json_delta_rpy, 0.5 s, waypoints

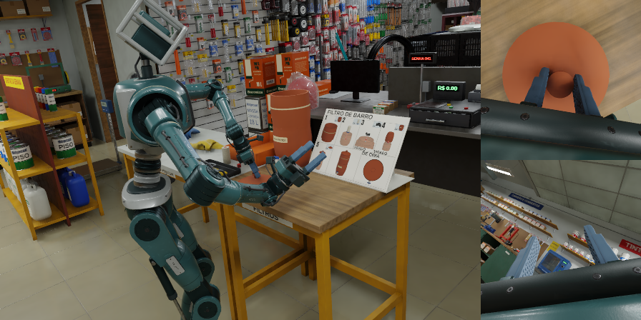R 501 -339 280, 76 -18 62, -64 -38 67, 66. L 408 154 55, 36 -7 -93, -18 -98 1, 35. Base. Camera 112 -1410 643, 14 94 -31, 98 -18 -11

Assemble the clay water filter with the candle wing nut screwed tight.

{"right": {"position": {"x": -0.6, "y": 1.0, "z": 0.5}, "grip": 0.59}, "left": {"position": {"x": -0.3, "y": -0.6, "z": 48.2}, "rotation": {"roll": -0.1, "pitch": 0.0, "yaw": -0.1}, "grip": 0.00}, "base": {"forward": 0.2, "left": -0.3, "turn_left": 0.0}}
